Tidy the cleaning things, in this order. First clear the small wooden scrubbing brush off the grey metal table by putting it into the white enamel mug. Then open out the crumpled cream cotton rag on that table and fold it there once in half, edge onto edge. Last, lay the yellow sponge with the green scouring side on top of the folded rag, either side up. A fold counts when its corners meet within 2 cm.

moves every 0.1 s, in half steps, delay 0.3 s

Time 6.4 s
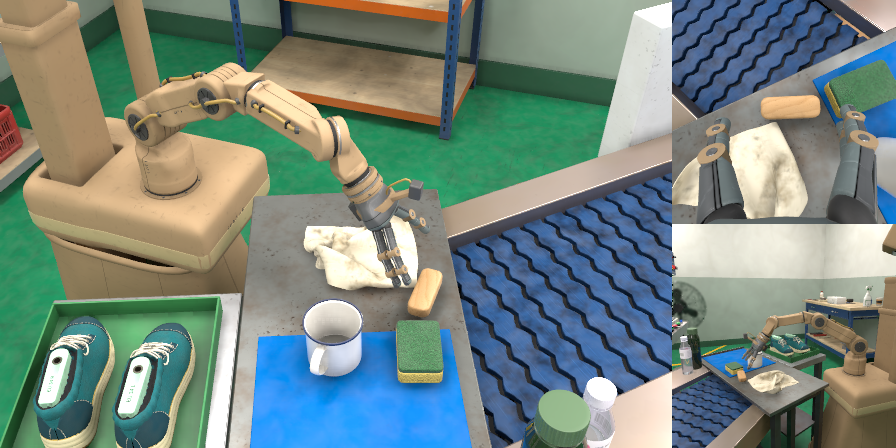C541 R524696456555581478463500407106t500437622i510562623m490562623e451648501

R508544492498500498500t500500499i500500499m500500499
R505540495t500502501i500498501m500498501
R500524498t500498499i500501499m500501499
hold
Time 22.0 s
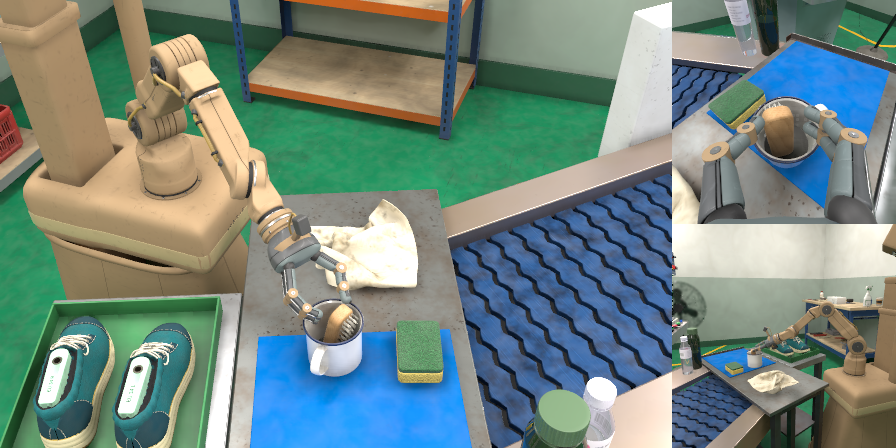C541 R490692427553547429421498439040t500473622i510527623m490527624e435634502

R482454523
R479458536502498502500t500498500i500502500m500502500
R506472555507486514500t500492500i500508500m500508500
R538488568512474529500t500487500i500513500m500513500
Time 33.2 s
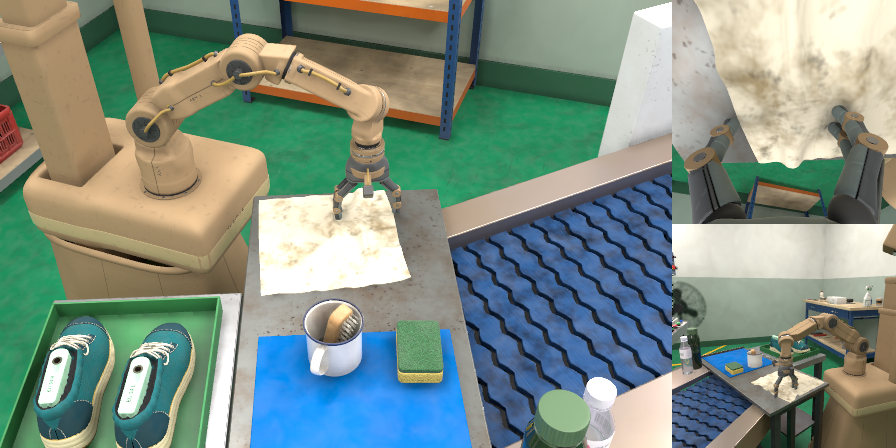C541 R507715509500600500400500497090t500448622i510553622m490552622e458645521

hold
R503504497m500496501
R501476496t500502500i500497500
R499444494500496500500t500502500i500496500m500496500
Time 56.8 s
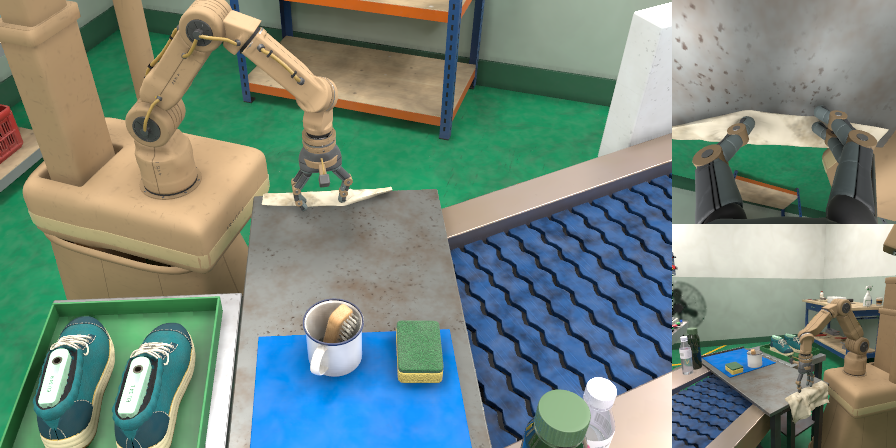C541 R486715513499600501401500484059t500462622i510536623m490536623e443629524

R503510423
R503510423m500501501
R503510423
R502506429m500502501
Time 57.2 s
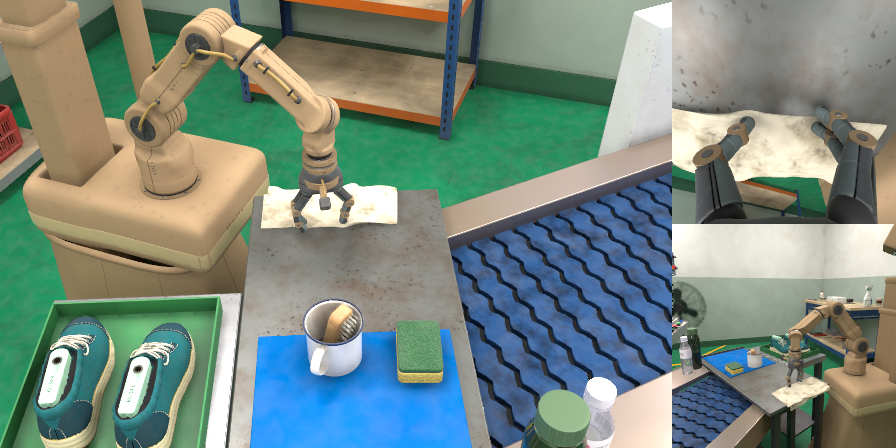C541 R486715497500600501401500484059t500462622i510536623m490535623e445632517

R500480455
R499450479m500502501
R488442481t500499500
R474454469
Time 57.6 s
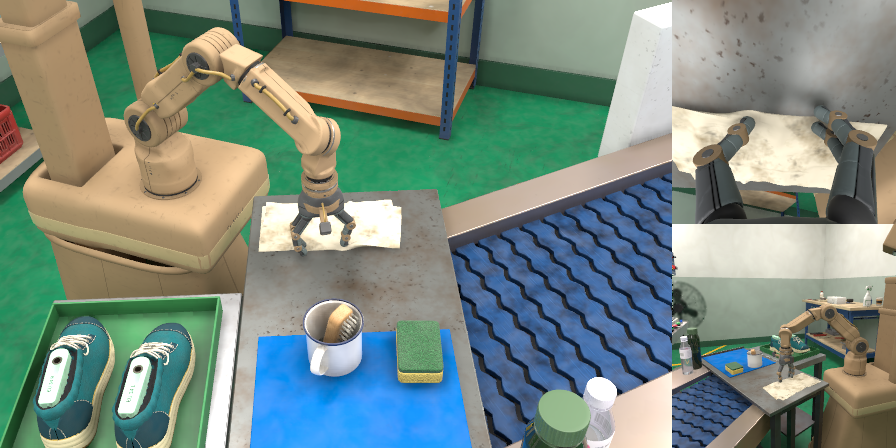C541 R487713484500600501401500484059t500463622i510536623m490537624e446636510

R463466455m500499499
R460476450
R475488467
R492496488
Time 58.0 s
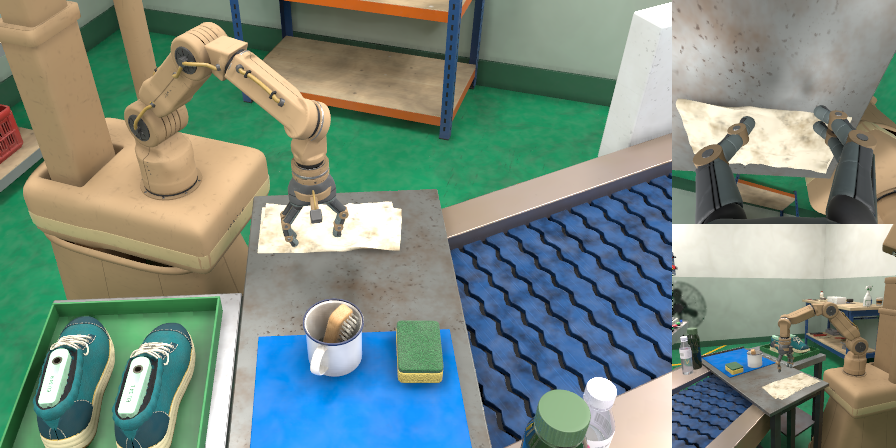C541 R482702478501600500401501484060t500462622i510536623m490537624e441633509

hold
hold
R525502533501494504500t500497500i500503500m500503500
R549504565501488504500t500493500i500507500m500507500
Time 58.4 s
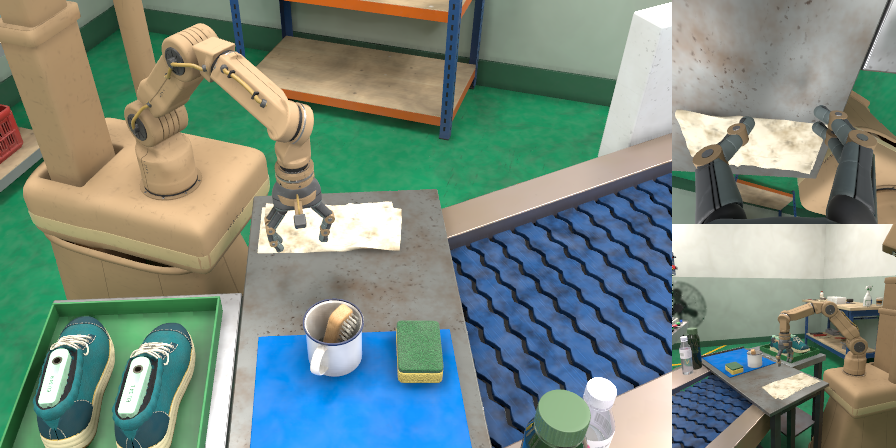C541 R478700473500600500401500484060t500462622i510536623m490536623e439632508

R557506575501488504500m500507500
R556504577502488502500
R556504577500488500500
R555506574500488500500
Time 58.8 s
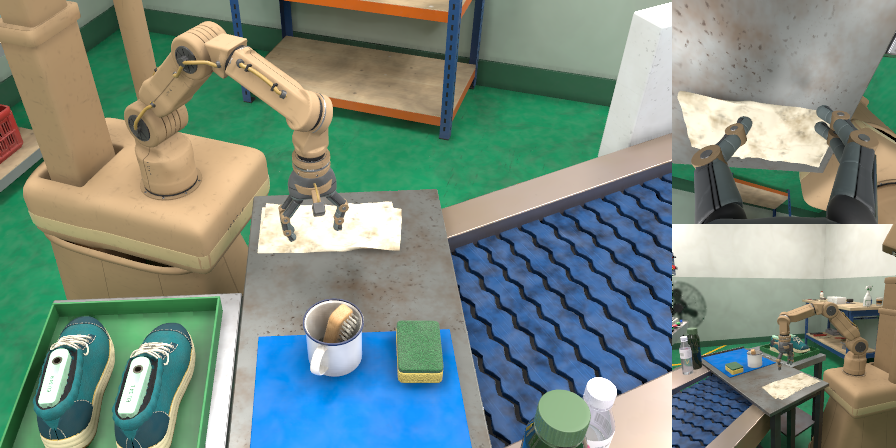C541 R487701485497600500403497478070t500457622i510542623m490541623e444634512

R552512569500490498500
R545522562500494498500
R539538554500496498500
R533548544
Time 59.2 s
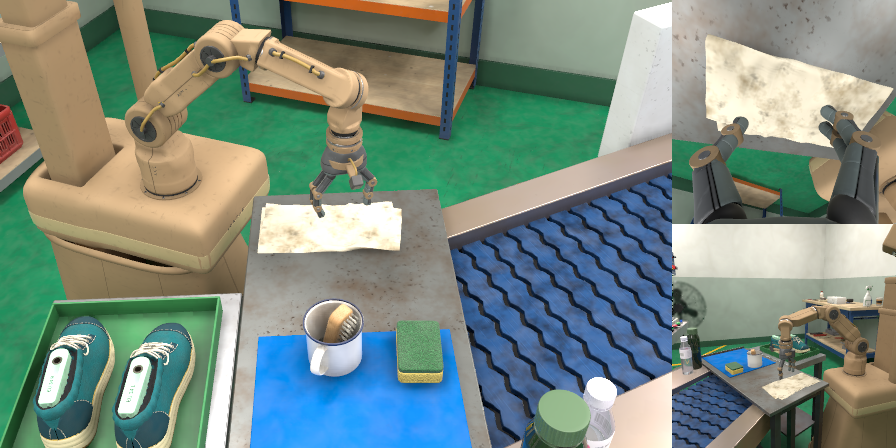C541 R499703501496600499405496469074t500455622i510543623m490543623e451637519

R519532525
hold
hold
hold
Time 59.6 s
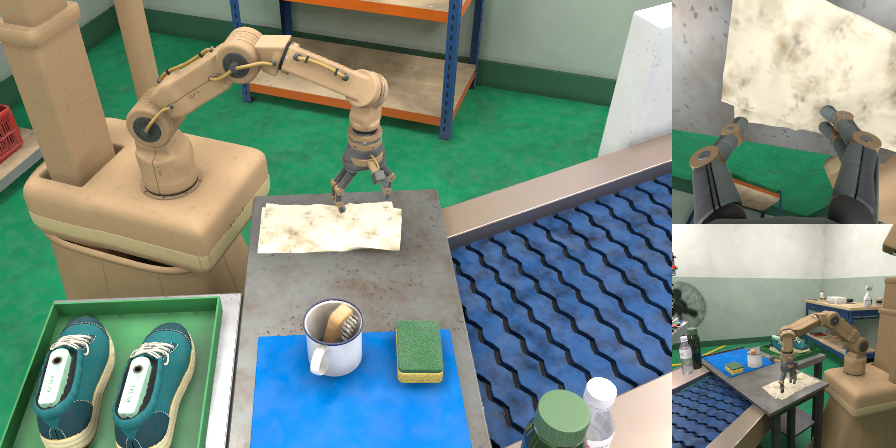C541 R506711511497600498406496467074t500455622i510543623m490543623e457642523

hold
hold
R500510498
R500520500500500498500
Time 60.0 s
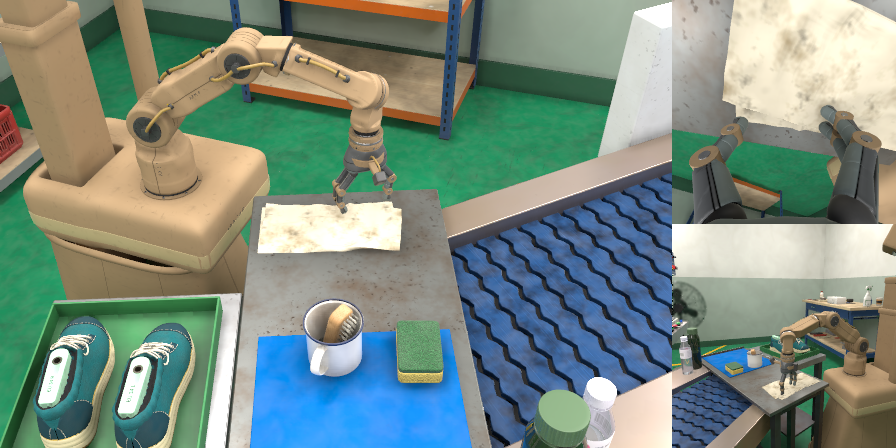C541 R506711511497600499405497468074t500455622i510543623m490543623e457642523

R500524500
R500520500t500498500i500502500m500502500
R498512500500504500500t500493500i500508500m500508500
R498508500500508500500t500492500
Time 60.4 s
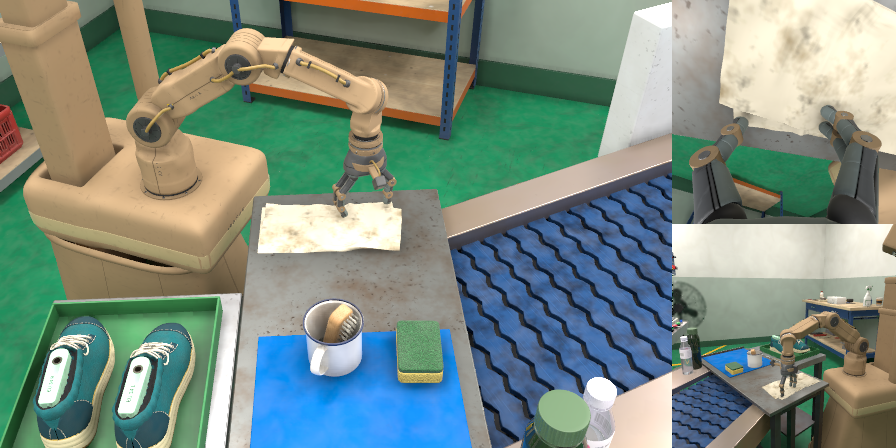C541 R506714511498600499405498468074t500455622i510543623m490543623e457643522

R500508500500510502500t500492500i500507500m500507500
R500508500500512502500t500493500i500505500m500505500
R500508502502512502500m500504500
R500508500502510502500t500495499
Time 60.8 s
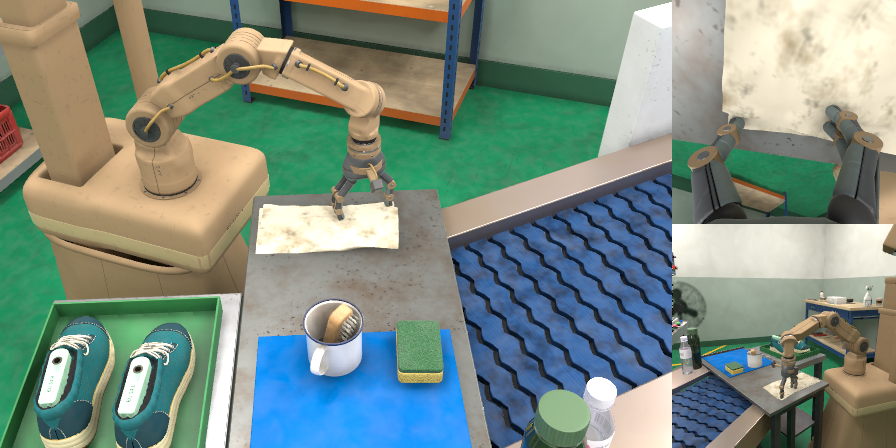C541 R505715511499600499404499472085t500450622i510550623m490550623e457642523

R500508500500512502500t500497499
R500508500500512502500i500501499
Rm500501500
R500502498t500504501i500499500m500498500
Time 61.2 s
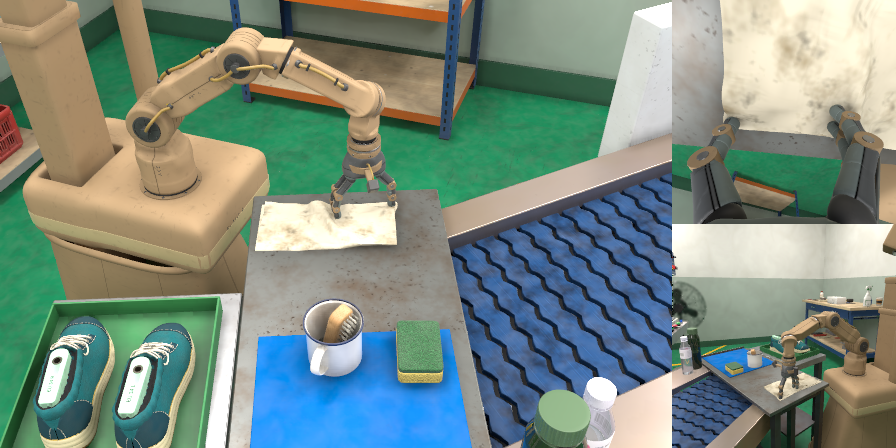C541 R505715512499600499402499481092t500446622i510552623m490552623e457642523

R498476498t500509502i500495501m500495501
R495450493t500510502m500494501
R488446479t500499500i500499500m500500499
R480458461502500502500i500502499m500502499
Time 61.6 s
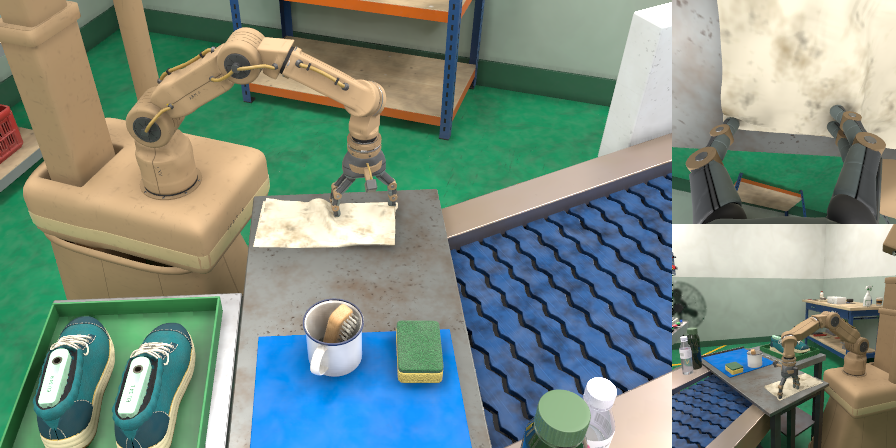C541 R505713512498600500401498483088t500449622i510551623m490551623e456642523

R471472440
R464484424502500502500i500502500
R459488419i500501500
R457488418
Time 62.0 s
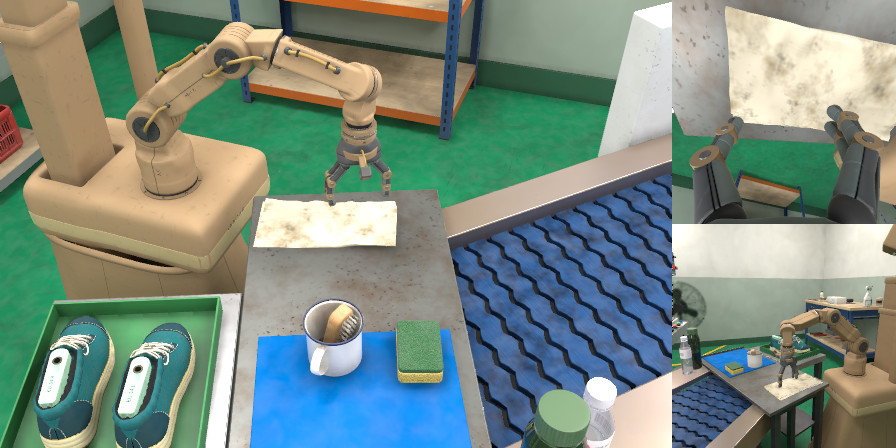C541 R501703504498600500401498483087t500449623i510550623m490550623e452638519

R457488418500502500500
R457488418498502498500
R457488418497500497500
R460490425497500497500
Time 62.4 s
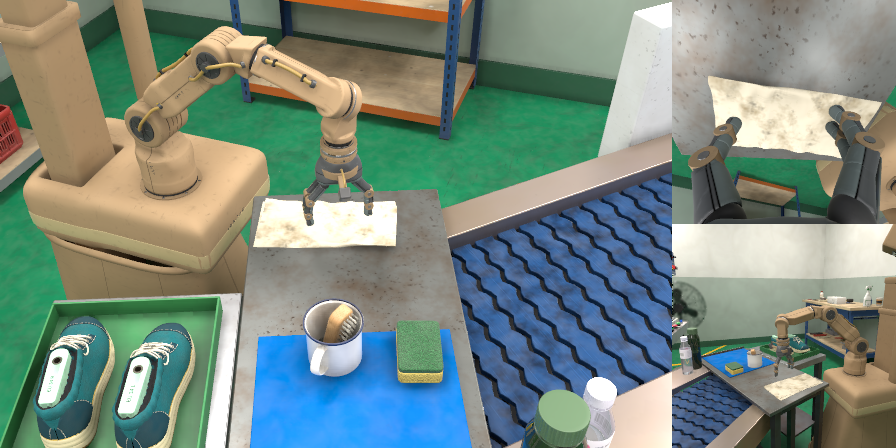C541 R492700486498600502401498484088t500448622i510551623m490551623e447637511

R476494453
hold
hold
hold
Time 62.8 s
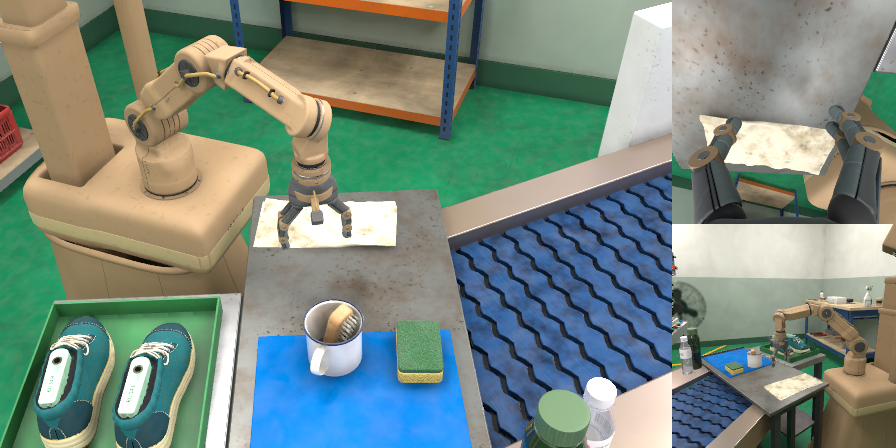C541 R484698471500600501401500484088t500448622i510551623m490551623e443637505

R491506539502508502500i500499500
R480510579503516507500
R474510595501518506500
R476510595501518504500
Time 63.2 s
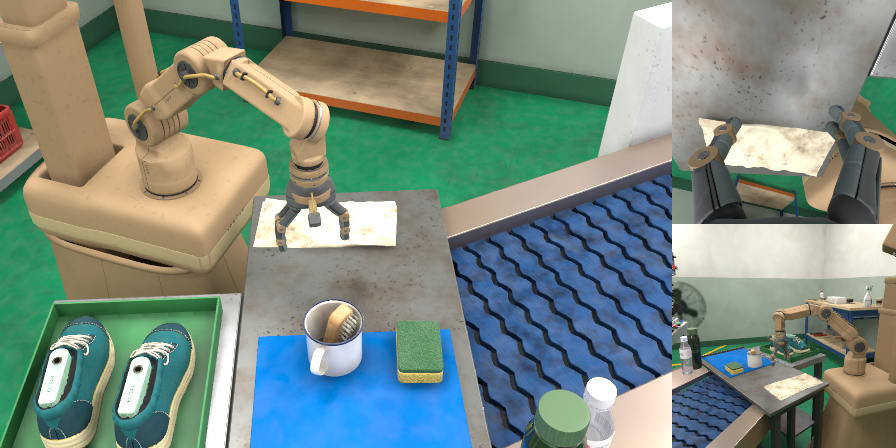C541 R483699475499600500401499487088t500448622i510551623m490551623e442635508

R476510595502518500500
R474514595500514498500
R478524585500510498500
R484534568500508498500
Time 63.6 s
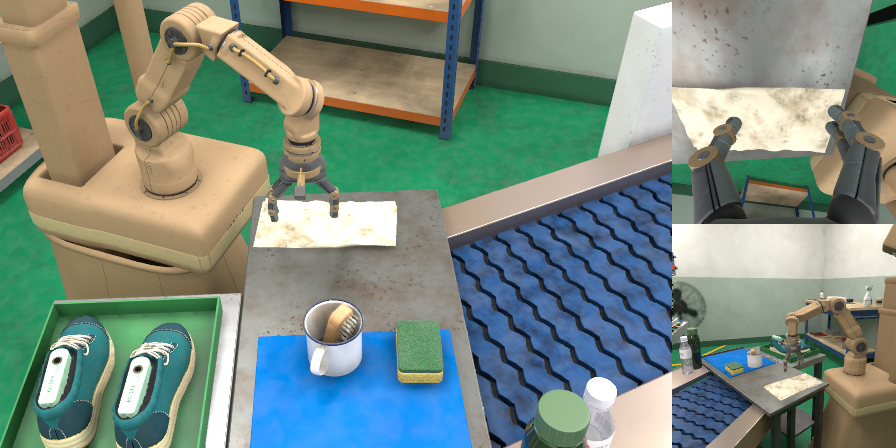C541 R478701496496600500400496501088t500448622i510550623m490551623e436626519

R490546545
R497554524
R500544508
R500528502t500498500i500503500m500503500
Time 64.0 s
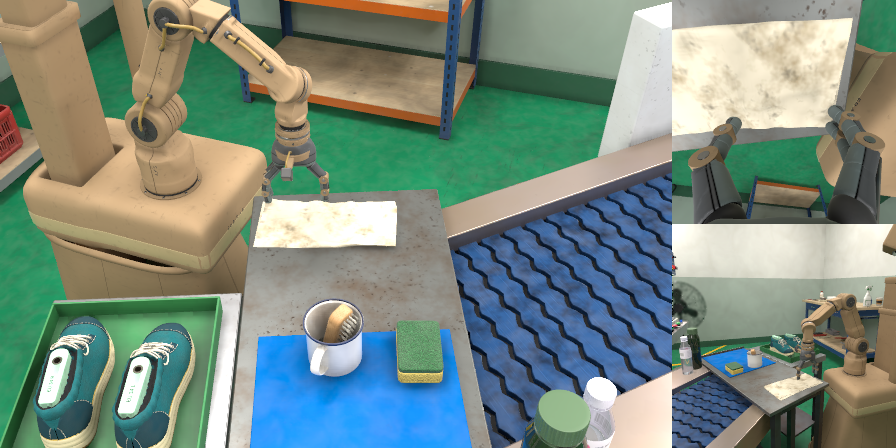C541 R474708511498600499400498506088t500448622i510550623m490551623e432623525

R496514499500502500500t500497500
R494506499
R498506500
R500500498502502502500
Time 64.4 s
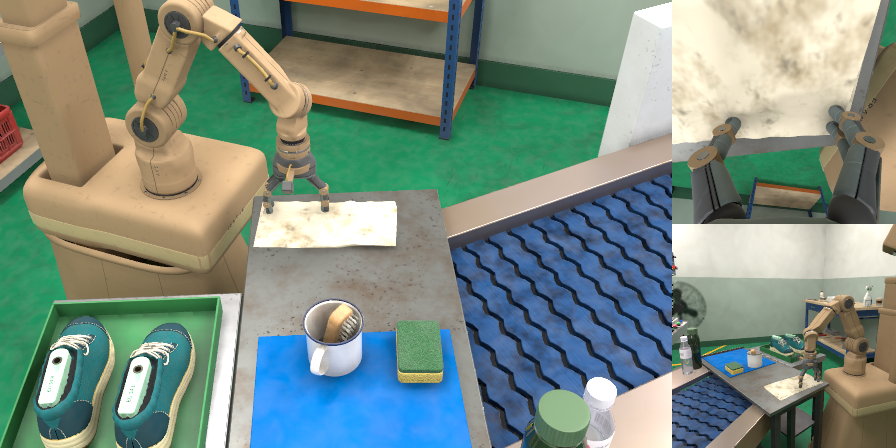C541 R474715513498600500400498507092t500446622i510552623m490552623e435625525

R502476492i500502500m500502500
R506450481502498502500
R516450457502492502500
R524466432502488502500
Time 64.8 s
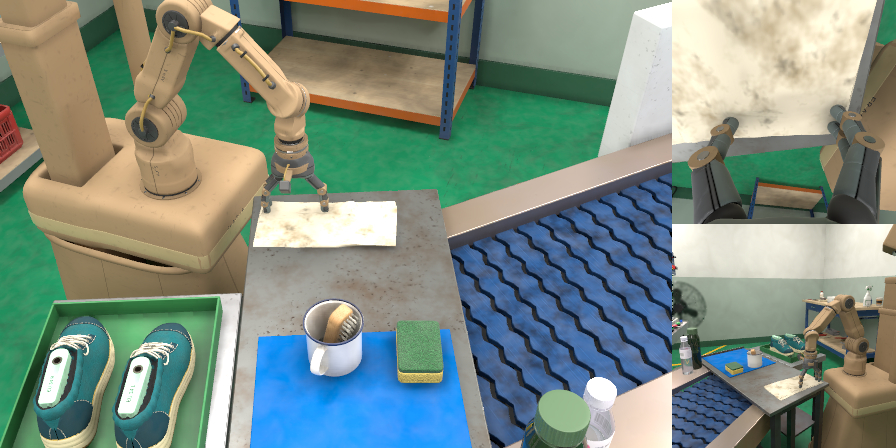C541 R473713512498600500400498508094t500445622i510553623m490553623e434624525

R530478415500484500500i500499500m500499500
R534482405500480498500
R536482404498478498500
R533484409497478495500
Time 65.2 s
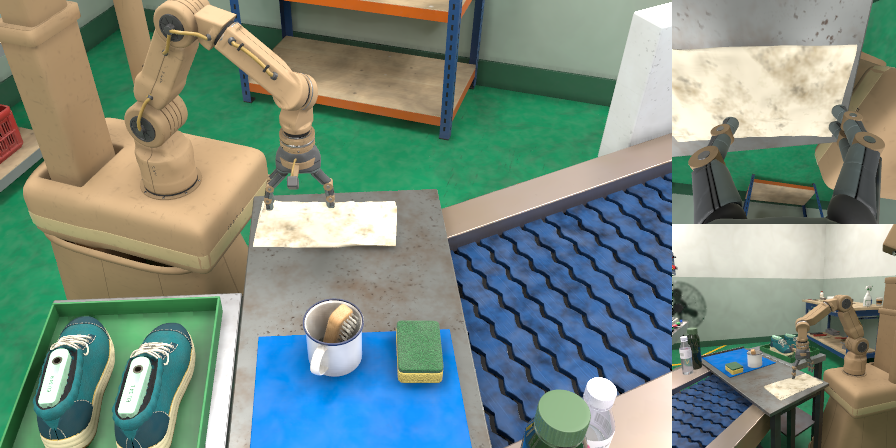C541 R478704499497600501400497499095t500445622i510554623m490554623e436626520

R519490443497486495500
R507496479
R501500496498498500500
R500500498
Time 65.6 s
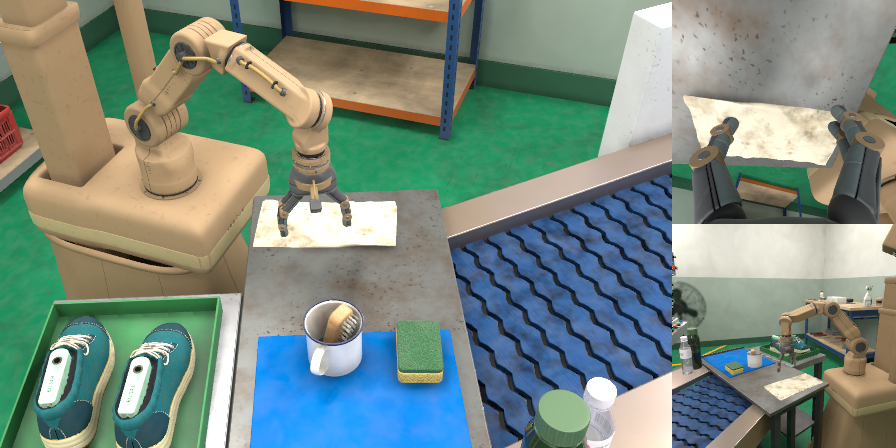C541 R484701482500600501401500485094t500445622i510553623m490553623e442633511

hold
R503500497499498496500i500501500m500501500
R519502480500490473500
R536502461501482449500
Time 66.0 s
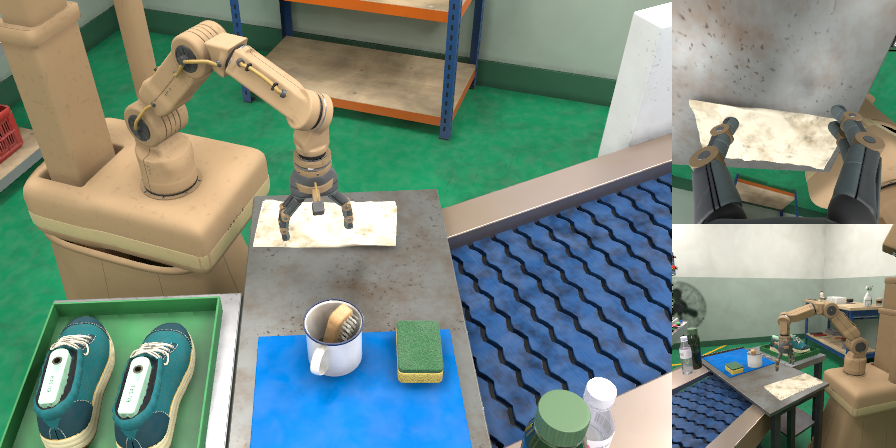C541 R485701481500600500401500484094t500445622i510553623m490553623e442633511

R544500451493480441500
R547500449482484445500
R546502451472490451500
R548502452466496459500
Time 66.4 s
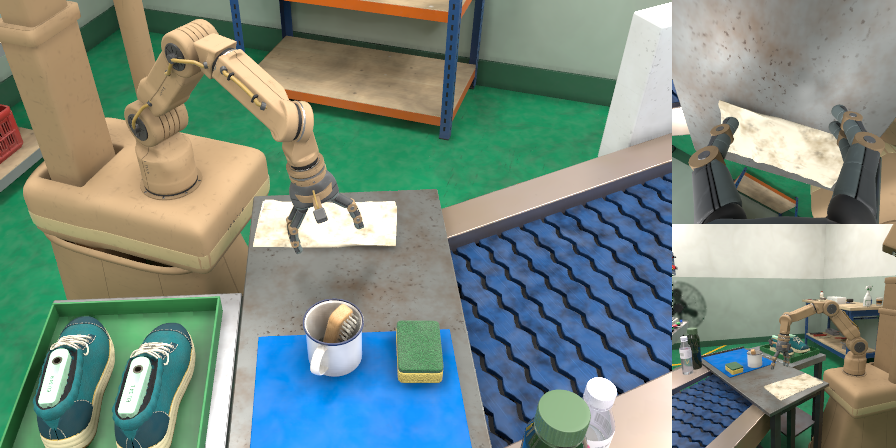C541 R492701474530595500408529473095t500445622i510554623m490554623e437631509

R548500452458500470500
R550502452452502479500
R548502452449506488500
R550500454448508496500
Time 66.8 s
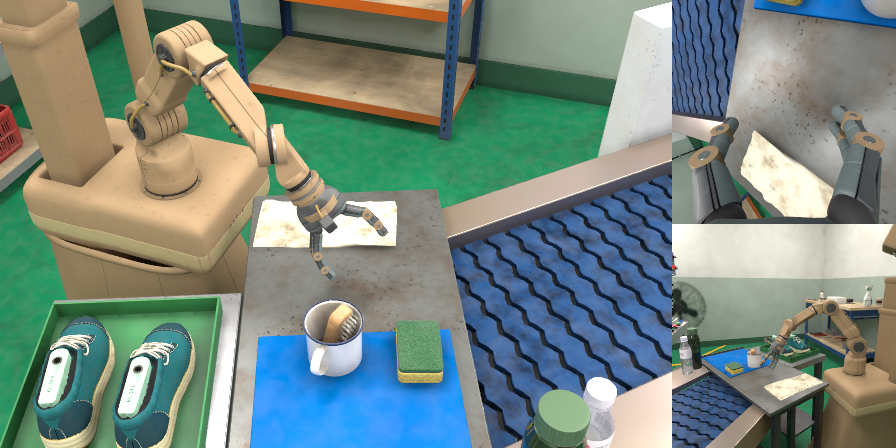C541 R503701463558579479422546458095t500445622i510554623m490554623e437631508

R546498461454508502500
R538500470464510506500
R535500471467514511500
R541500464462518512500
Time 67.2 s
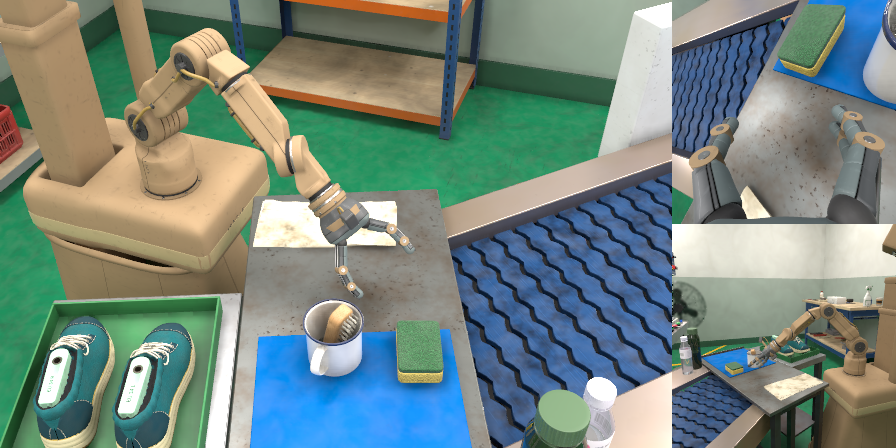C541 R513701453559564450421531447095t500445622i510554623m490554623e444636508

R549500458460522513500
R546500461465524510500
R538500470474522506500
R522500483485514503500
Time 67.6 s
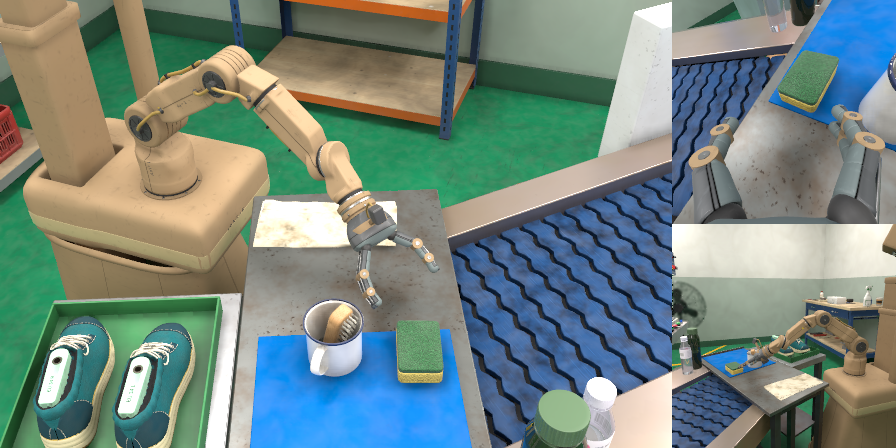C541 R521701444544552427412509453095t500445622i510554623m490554623e455647508

hold
hold
R500500498
hold
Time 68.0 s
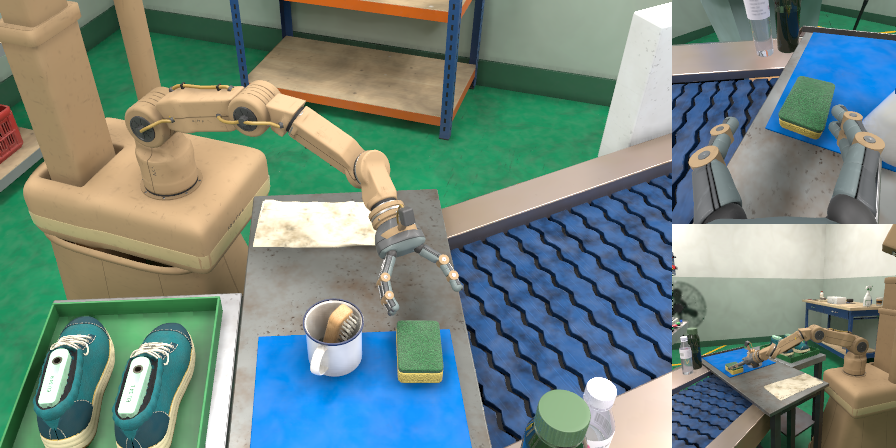C541 R526701440534544417407500462095t500445622i510554623m490554623e461659509

R499502496
R496512483
R492528463
R490534455
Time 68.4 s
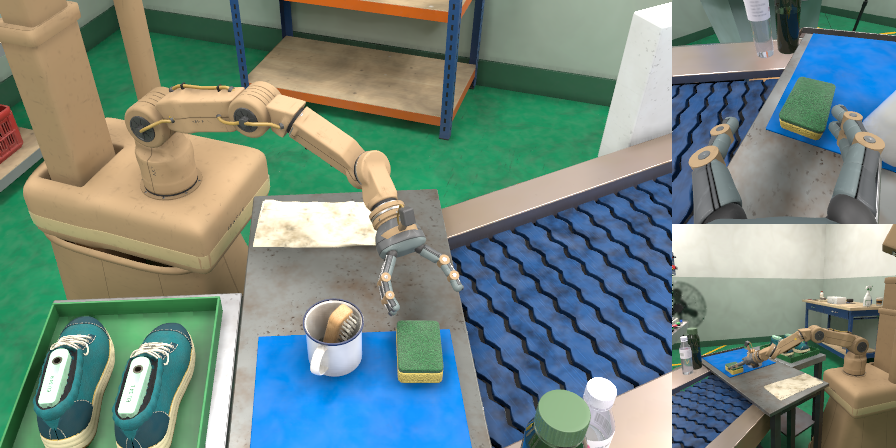C541 R526702440534544417408500462095t500445622i510554623m490554623e461660509

R491532459
R491530467
R496530474
R498520483
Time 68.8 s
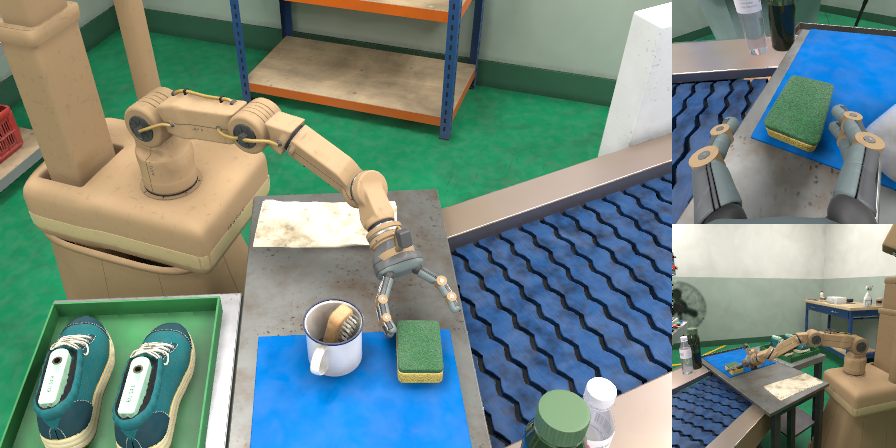C541 R524708432534544417408500462095t500445622i510554623m490554623e461667504

hold
hold
Rt500502500i500498500m500498500
Rt500507500i500492500m500492500
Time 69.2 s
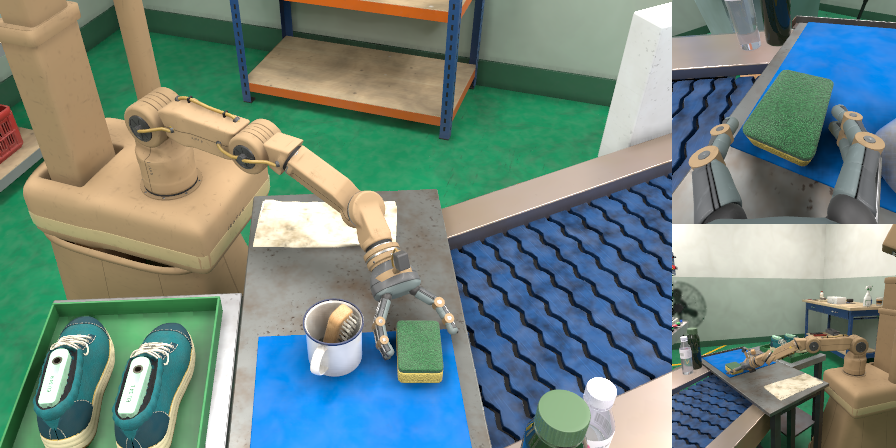C541 R524712428534544417408500462095t500445622i510554623m490554623e460674502

Rt500512500i500488500m500487500
Ri500488500m500487500
Rt500507500i500488500m500488500
Rt500505500i500488500m500488500
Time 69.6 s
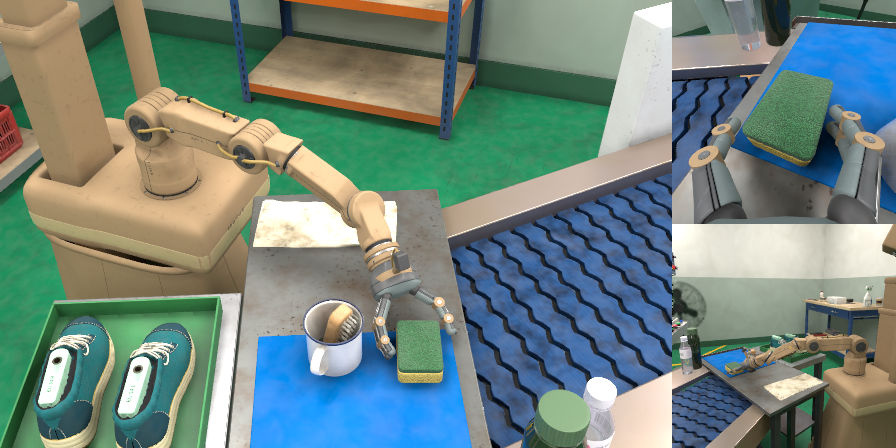C541 R524712428534544417408500462082t500451623i510547623m490547623e460674502

Rt500505500i500489500m500495500
Rt500507500i500495500m500495500
Rt500510500i500495500m500495500
Rt500510500i500495500
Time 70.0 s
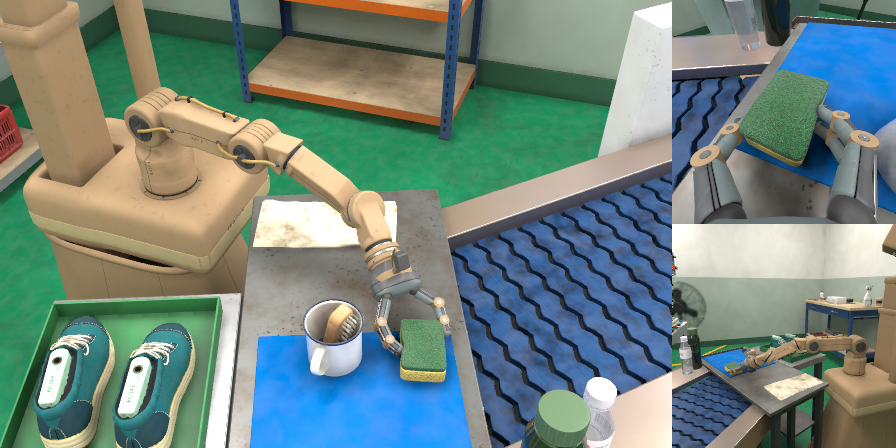C541 R524712428534544417408500462065t500457622i510537623m490535623e460674502

Rt500498500m500496500
hold
Rt500503500i500498500m500498500
Rt500510499i500496499m500496499
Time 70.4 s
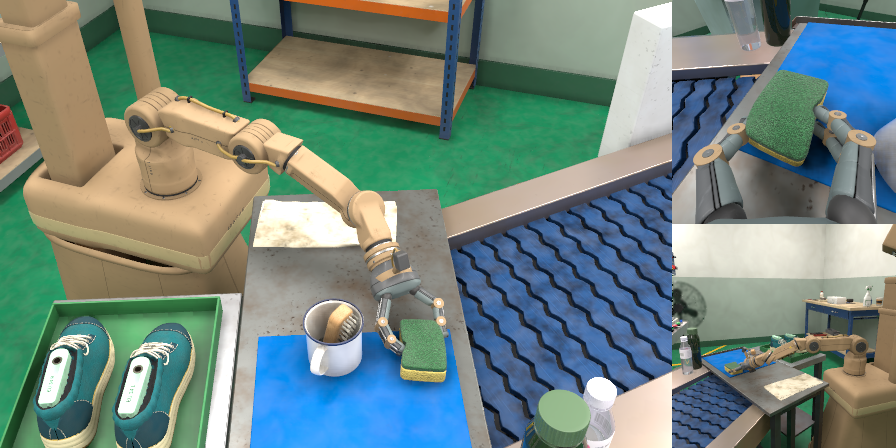C541 R524712428534544417408500462059t500462623i510536623m490534623e460674502

Rt500513499i500494499m500494499
hold
Rt500509499i500493499m500493499
Rt500509499i500492499m500493499
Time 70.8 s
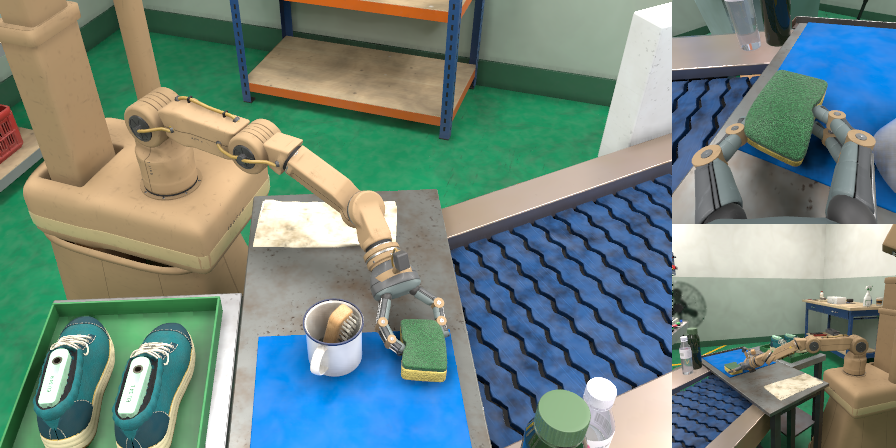C541 R524712428534544417408500462056t500463622i510535623m490532623e460674502

Rm500492499
Rt500508500i500492500
R499488504t500508500
R499470514
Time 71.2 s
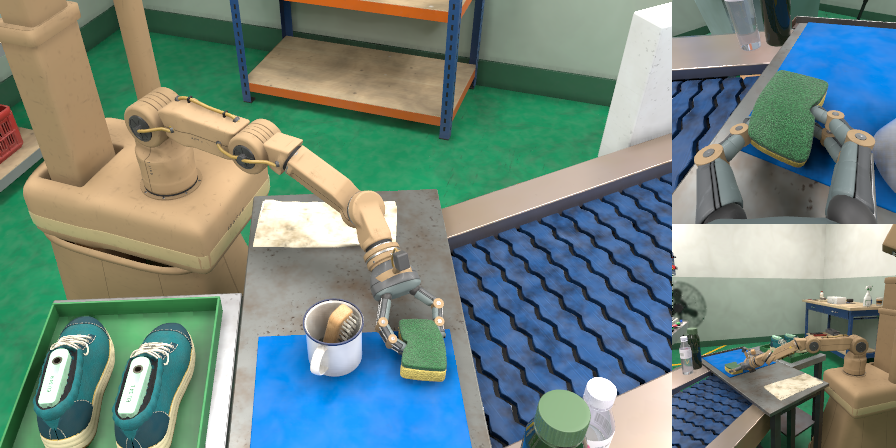C541 R524712428534544417408500462050t500467622i510532623m490530623e460674502

R500464525t500505500m500494500
R502464535t500504500i500496500m500495500
R502466544t500503500m500496500
R501466548t500502500i500497500m500497500
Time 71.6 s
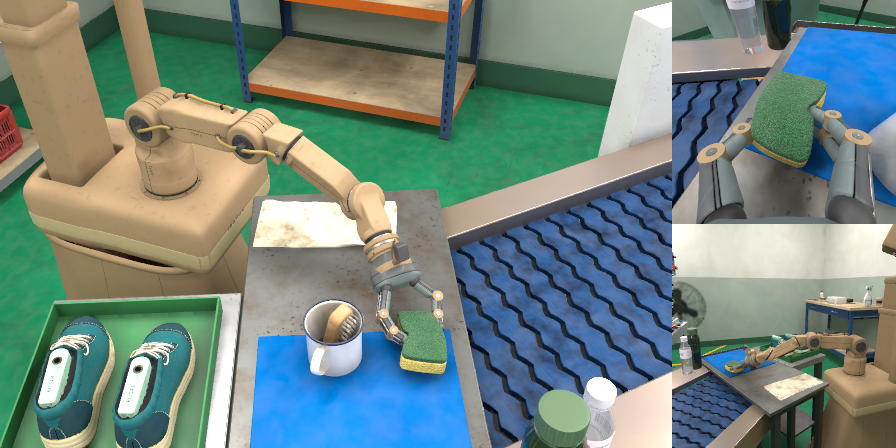C541 R524707431535544417408500462047t500468622i510531623m490529623e460666504

R501478531
R500492510
R500500500t500505499m500495499
Rt500508499i500493499m500493499
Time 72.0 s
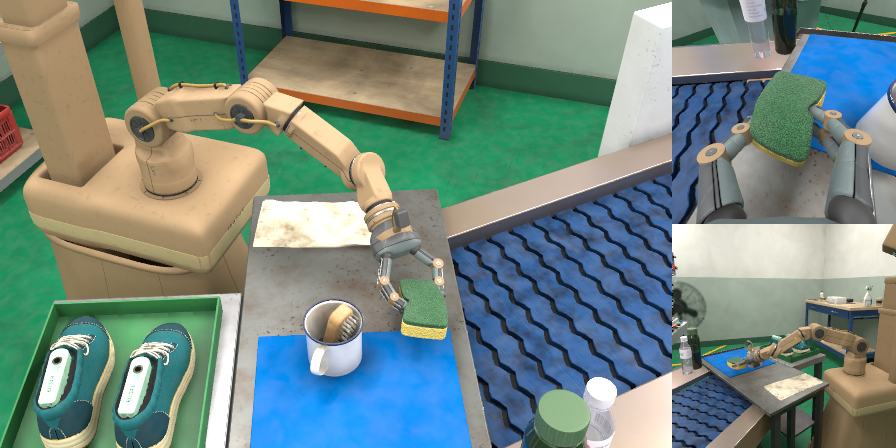C541 R524700440535543417408500462050t500466623i510532624m490530624e460656509

R498500502t500509499
R483500529506506501500
R465498564512514501500t500506499i500495499m500495499
R453498581513516499500t500504499i500496499m500496499
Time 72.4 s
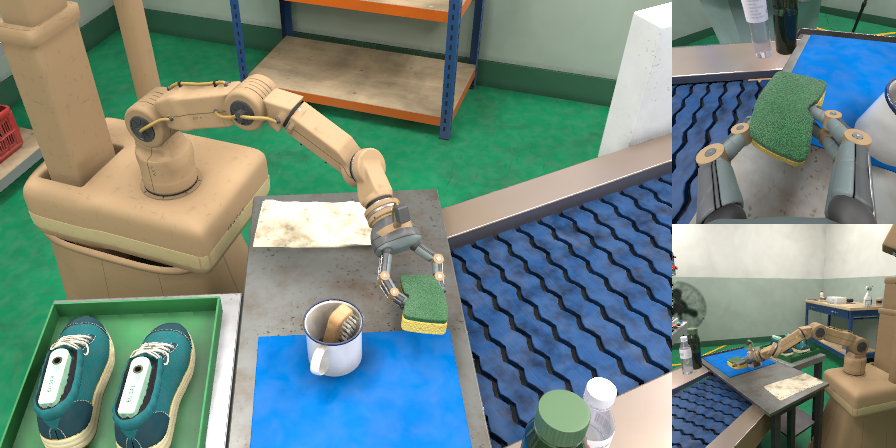C541 R524700441534544417408500462049t500467622i510531623m490529624e460656509

R450498585510516500500t500503499
R450498585508514500500t500502500i500497500m500497500
R450500585506512499500i500497500
R450500583502510500500t500504500
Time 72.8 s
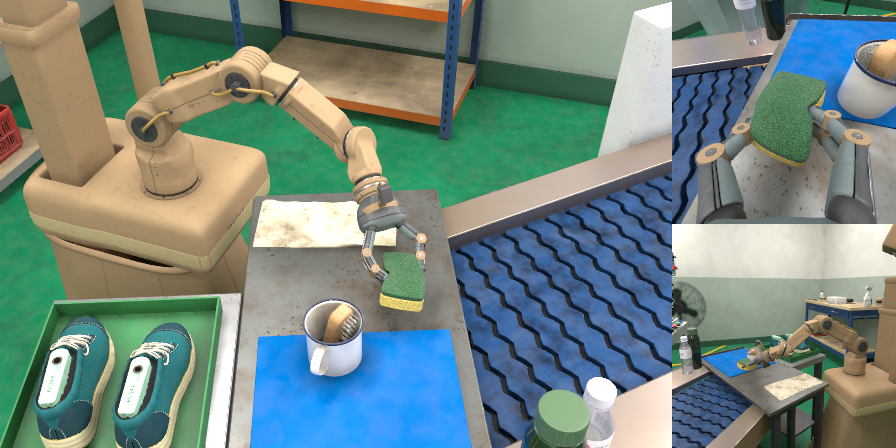C541 R515700457526550417404503472049t500467622i510531623m490529623e457644518

R450500583500508502500t500507499i500495499m500494499
R450500585498504502500t500510499i500492499m500492498
R450502585496502501500
R450504585493498503500t500507499i500494499m500494499
